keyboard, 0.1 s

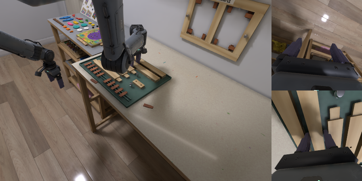R 26 567 838, 0 100 0, -73 0 -68, 45. L -480 700 767, 0 100 0, -81 0 58, 94. Base. Camera 1395, 4 69 72, 100 -6 0

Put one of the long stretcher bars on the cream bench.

R> f2
